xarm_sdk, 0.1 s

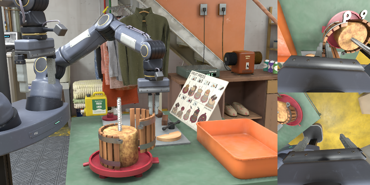R 380 -301 1154, 0 0 -100, 0 -100 0, 110. L 595 67 993, 0 0 -100, -90 -43 0, 9. Base. Camera 929 -1017 1314, -33 92 -22, 94 34 -2
right.set_servo_cartesian([380.2, -301.2, 1154.0, 180.0, 0.1, 0.0])
right.set_gripper_position(850)
left.set_servo_cartesian([594.7, 66.6, 992.9, -179.8, 0.1, -64.5])
left.set_gripper_position(72)
base.move(0.0, 0.0, 0.0)

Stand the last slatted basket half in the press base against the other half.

right.set_servo_cartesian([380.1, -301.1, 1153.9, 180.0, 0.1, 0.0])
left.set_servo_cartesian([585.1, 31.1, 977.2, -179.9, 0.2, -73.0])
left.set_gripper_position(2)
base.move(-0.1, -0.2, 0.0)
